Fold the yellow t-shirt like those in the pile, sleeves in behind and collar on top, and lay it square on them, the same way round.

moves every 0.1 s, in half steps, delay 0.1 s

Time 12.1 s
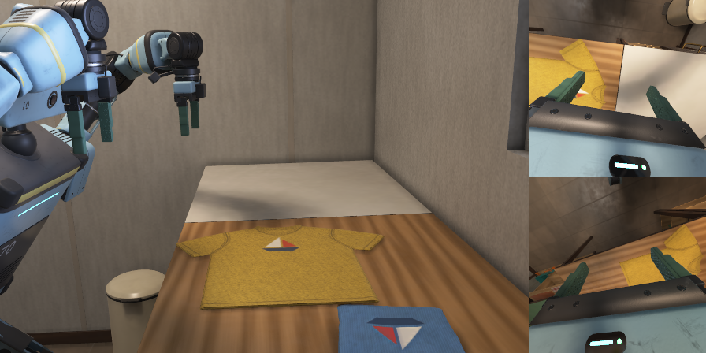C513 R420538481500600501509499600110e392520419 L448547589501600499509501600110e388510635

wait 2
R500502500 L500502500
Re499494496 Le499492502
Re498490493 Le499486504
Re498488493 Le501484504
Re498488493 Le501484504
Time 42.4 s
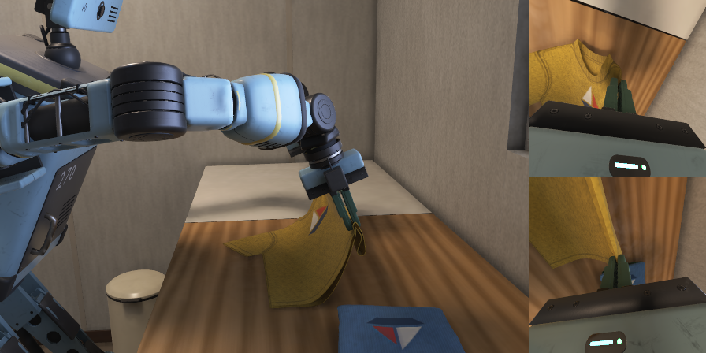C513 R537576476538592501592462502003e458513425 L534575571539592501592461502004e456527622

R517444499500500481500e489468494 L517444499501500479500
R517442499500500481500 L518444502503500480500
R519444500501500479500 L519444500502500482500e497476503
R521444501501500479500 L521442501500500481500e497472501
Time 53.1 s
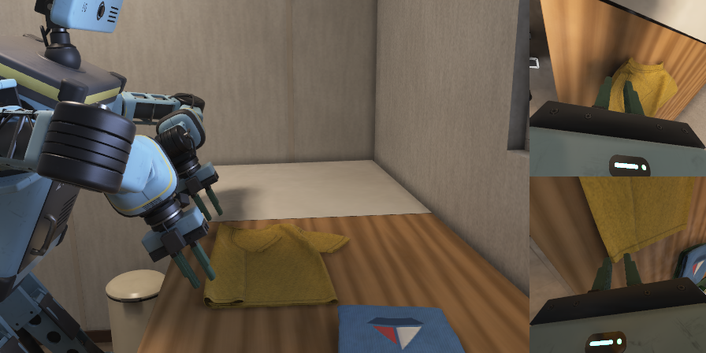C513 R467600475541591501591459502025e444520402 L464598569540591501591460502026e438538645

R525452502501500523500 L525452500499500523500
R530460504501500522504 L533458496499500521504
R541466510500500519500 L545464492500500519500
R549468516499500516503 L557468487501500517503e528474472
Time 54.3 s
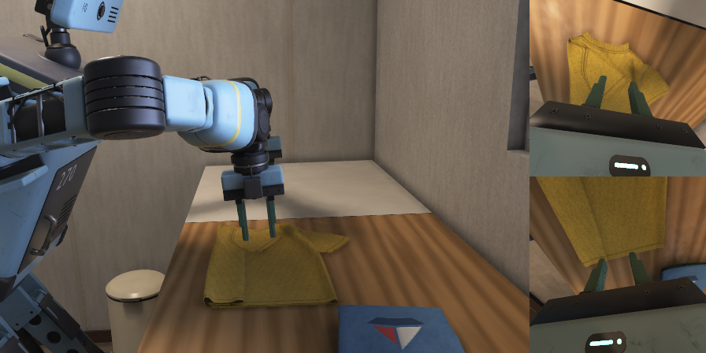C513 R494584484508600500600492503040e454512417 L497583564506600500600494502040e452529629

R531500515500500506500 L557500494501500504500e522496459
R527500513501500504500 L551500494499500504500e519494462
R522500510501500504500 L544500496499500502500
R516498508499500504500 L535502497501500503500
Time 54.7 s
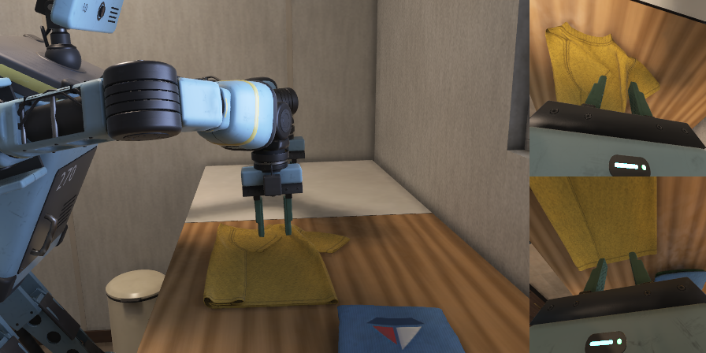C513 R501584487503600500600497503040e458513424 L509583562502600500600498502040e456528620

R511500506 L526502498
R507500504499500502500 L520500498499498502500
R503500503 L511500499
L504500499500500500500
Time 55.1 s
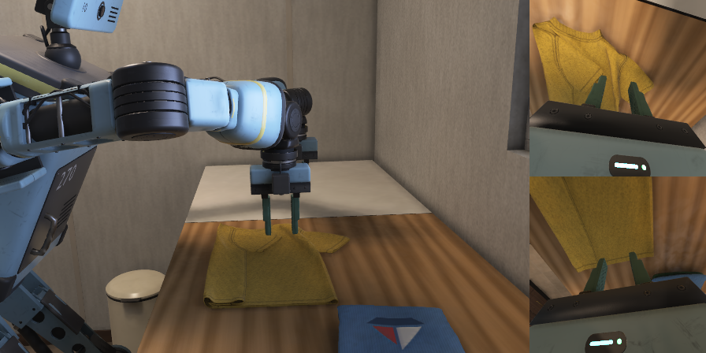C513 R503584489500600500600500503040e459514427 L515583562500600500600500503040e459529614

R500500500
hold
hold
B506496500
B518488500
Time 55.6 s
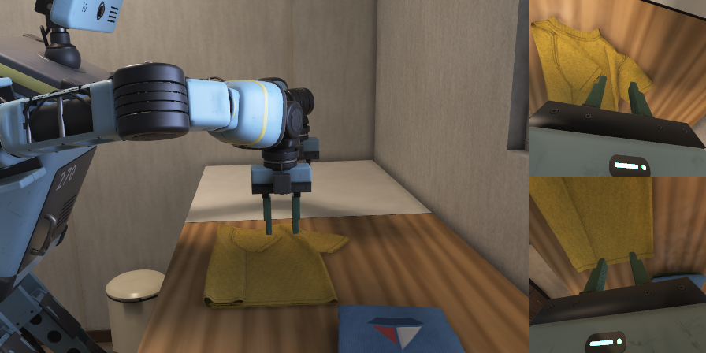C513 R504584489500600500600500503040e459514427 L516583562500600500600500503040e459529614

B530480500
B536475500
B535476500
B528481500
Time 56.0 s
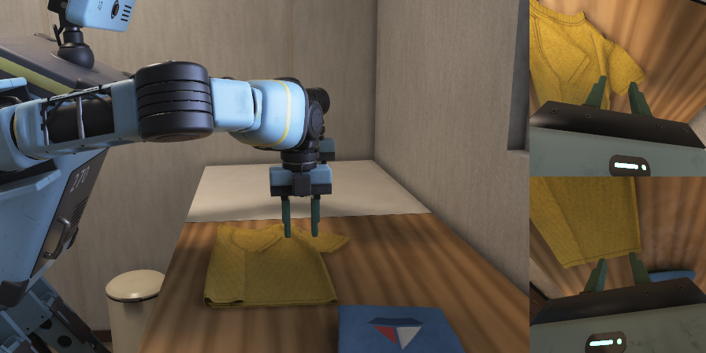C513 R515584482500600500600500503040e471514420 L527583554500600500600500503040e470529607

B515490500
hold
hold
hold
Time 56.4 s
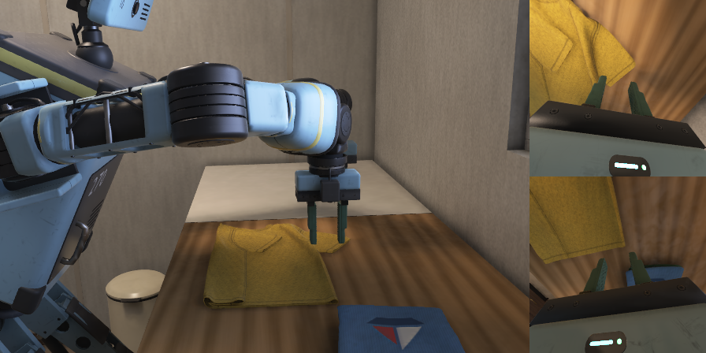C513 R524584476500600500600500503040e479514415 L536583549500600500600500503040e478529601

hold
hold
hold
hold
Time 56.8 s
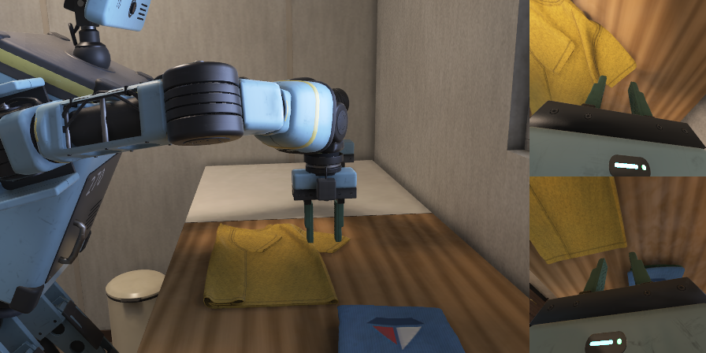C513 R523584477500600500600500503040e478514415 L535583549500600500600500503040e478529602

R500508500500500500493 L502508501500500500494
R501518498 L506518500
R501530498 L509530499
R501538498 L511536499
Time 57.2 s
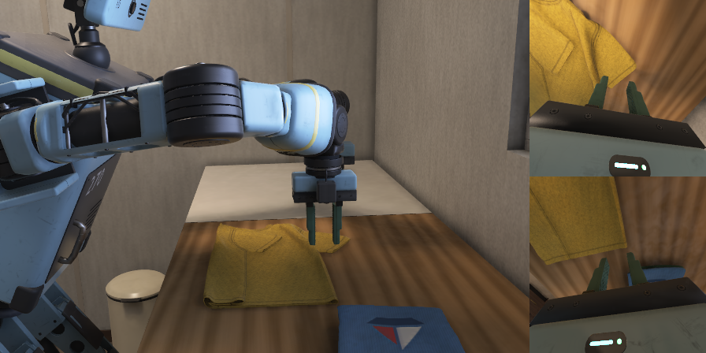C513 R523586477500600500600500503033e478515415 L535585550500600500600500503034e478530601

R501542498 L510542501
R501544498 L510542501
R501542498 L508542501
R501542496 L508542501
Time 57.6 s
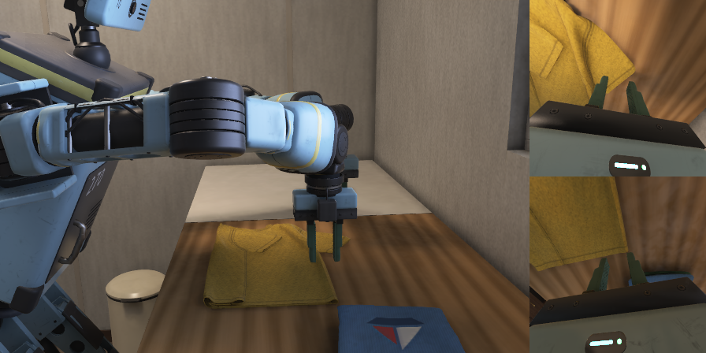C513 R523596476500600500600500503033e480521416 L538594550500600500600500503034e479536599

R501542496 L506542500
R501544498 L504544499
R501542498 L504542499
R499540497 L504542501e501514492
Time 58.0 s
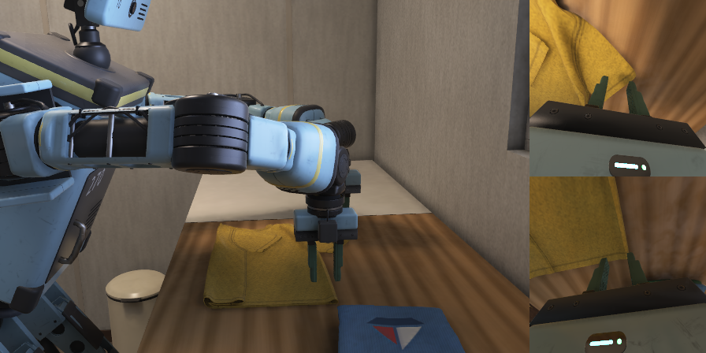C513 R523604476500600500600500502033e480525416 L539603549500600500600500503034e479540597

R501532496 L502532501
R501522498 L500522500
R500510500
L500504500
